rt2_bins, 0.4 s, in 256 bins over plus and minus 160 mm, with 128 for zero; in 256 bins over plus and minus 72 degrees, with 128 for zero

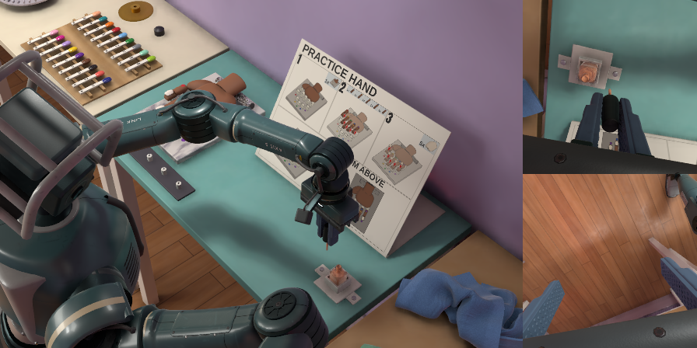R 58 -589 950, 0 0 -100, 0 100 0, 110. L 508 -88 903, 1 1 -100, -26 97 0, 18. Base. Camera 32 -912 2045, 27 65 -72, 91 -41 -3

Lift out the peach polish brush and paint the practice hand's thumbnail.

0 128 128 128 128 128 128 0 105 216 129 128 128 128 237 128 128 128
